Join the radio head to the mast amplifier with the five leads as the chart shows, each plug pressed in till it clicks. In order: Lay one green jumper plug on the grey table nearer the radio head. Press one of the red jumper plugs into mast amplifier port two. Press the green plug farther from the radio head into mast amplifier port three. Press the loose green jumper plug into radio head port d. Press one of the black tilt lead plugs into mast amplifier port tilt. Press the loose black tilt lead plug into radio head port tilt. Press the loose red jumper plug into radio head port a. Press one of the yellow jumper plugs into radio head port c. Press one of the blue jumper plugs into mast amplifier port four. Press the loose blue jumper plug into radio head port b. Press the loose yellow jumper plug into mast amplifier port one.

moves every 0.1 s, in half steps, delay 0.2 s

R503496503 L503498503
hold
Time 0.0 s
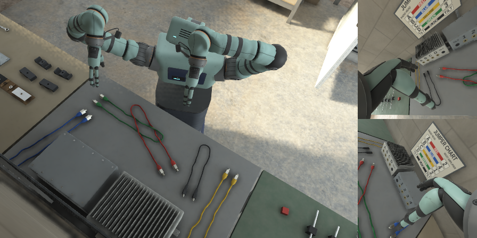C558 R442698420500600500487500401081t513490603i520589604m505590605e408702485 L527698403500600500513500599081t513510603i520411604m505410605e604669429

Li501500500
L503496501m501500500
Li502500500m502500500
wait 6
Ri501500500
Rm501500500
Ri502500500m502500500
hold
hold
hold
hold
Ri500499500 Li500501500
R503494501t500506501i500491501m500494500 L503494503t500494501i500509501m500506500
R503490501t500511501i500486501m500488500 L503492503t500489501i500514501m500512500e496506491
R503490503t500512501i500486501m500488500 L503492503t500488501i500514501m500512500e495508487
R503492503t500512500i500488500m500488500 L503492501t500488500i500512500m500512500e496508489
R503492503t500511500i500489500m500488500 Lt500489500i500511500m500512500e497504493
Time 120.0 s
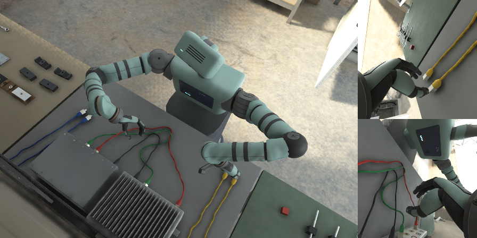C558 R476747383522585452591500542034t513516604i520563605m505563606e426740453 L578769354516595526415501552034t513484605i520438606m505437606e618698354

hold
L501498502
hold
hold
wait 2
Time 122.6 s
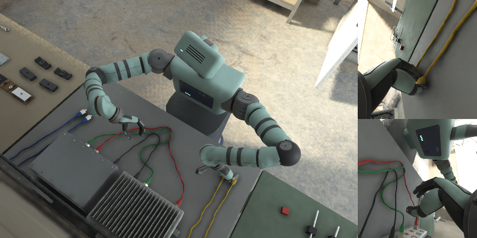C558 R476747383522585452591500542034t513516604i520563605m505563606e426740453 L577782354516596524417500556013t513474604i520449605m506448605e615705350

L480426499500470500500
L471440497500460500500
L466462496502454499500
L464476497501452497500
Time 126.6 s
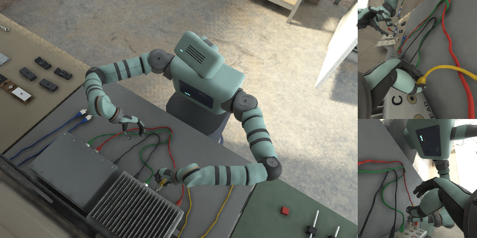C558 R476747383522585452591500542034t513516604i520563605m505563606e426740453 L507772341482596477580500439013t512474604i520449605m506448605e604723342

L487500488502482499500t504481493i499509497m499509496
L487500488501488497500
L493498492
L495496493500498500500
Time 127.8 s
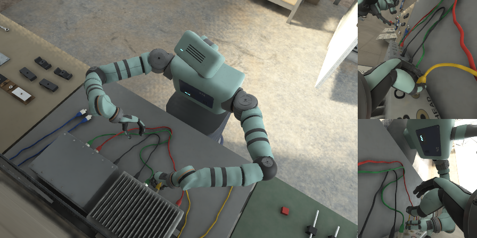C558 R476747383522585452591500542034t513516604i520563605m505563606e426740453 L503772336485596476584500446013t515474604i521448605m505448605e600723342

L501498493498502501500t502471486i497515494m499514493
L502498488498506501500t504460475i495522490m499521489
L499498481498512501500t505459474i495523489m499521488
L497498475500516500500m499522488
L493498473499516503500i494524489
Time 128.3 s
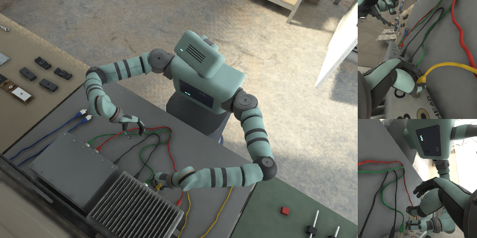C558 R476747383522585452591500542034t513516604i520563605m505563606e426740453 L503772336484596477582500443011t514472604i522448605m505448605e599724342

L492500469499512503500i495525488
L492500475498506501500
hold
L497500486496494501500
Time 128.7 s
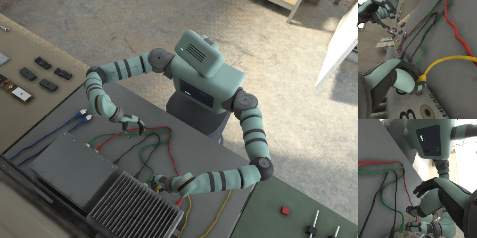C558 R476747383522585452591500542034t513516604i520563605m505563606e426740453 L503772334482596480575501434011t518470603i522446606m506447605e596726342

L500500494496488501500
L503500501498480501500e512482502
L502498506498476501500
L502498506499484503500
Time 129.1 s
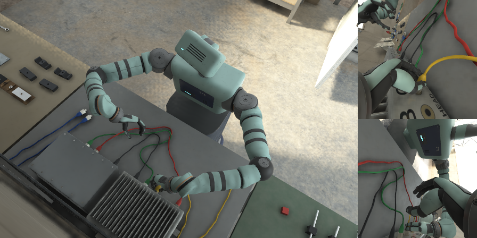C558 R476747383522585452591500542034t513516604i520563605m505563606e426740453 L503772334483596478578500437011t517471603i521446606m506447605e598724342

Lt505460473
L503498501500498500500
hold
R499498503 Lt505468483i496518492m499518491
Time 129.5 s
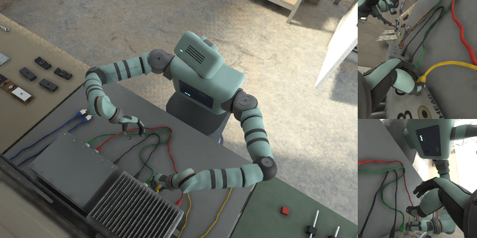C558 R476747383522585452591500542034t513516604i520563605m505563606e426740453 L503772335484596477583501444011t514471604i521448606m506447605e600723342

R490500508501490502500 L502496499t502488496i499506498m499506498
R479502513503480503500 Lt500501500i501500500m499500500
R469508519506468504500 L503494501i501499500m497499500
R458510523506460504500 Lt500501500i500498500m499499500
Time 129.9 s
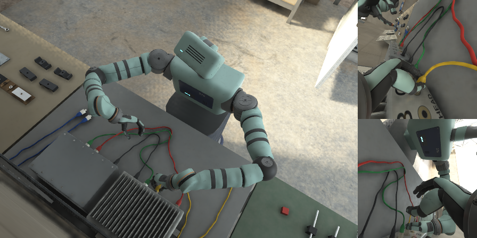C558 R475748383523585453589500545034t513516604i520563605m505563606e426739453 L503772335484596477583500444013t514472604i520447606m509447605e600723342

R452510526507456506500 L500494500t500501500i499498500m499498500
R453510528505454507500 L501492502t500506499i499495499m499495499
R453510528505454507500 L504484505t500512500i499490499m499491499
R453510528506456509500 L507474508t500509500i500493499m500494499
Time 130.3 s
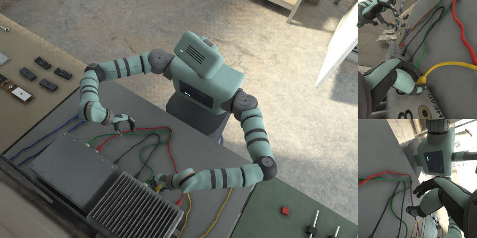C558 R465751389534588467570500571034t513516604i520563605m505563606e426731453 L503772334484596476583500445018t513475604i521444606m506444606e600722342

R455510527506456509500 L512456514500504500500i500497500m500497500
R455510527503454507500 L520440522498508501500t499501500
R455510527504454509500e525424486 L530446527494518502500
R455510527502456510500e528420484 L539460532493528505500
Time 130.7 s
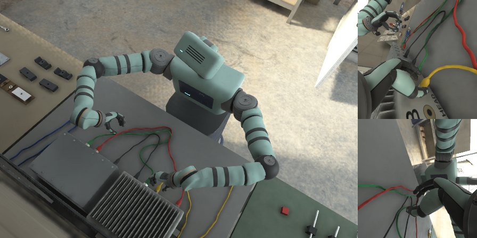C558 R454754395539591482542500591034t513516604i520563605m505563606e428719452 L505765336483596476582500443035t513484604i520437605m505437605e603718343

R455510527502456510500e533430485 L544472534494534507500e516500502
R454510529502454510500e533440485 L546480533496534506500
R451510528500454511500e527454487 L545486532496534506500
R453506528500454511500 L542482530494536507500
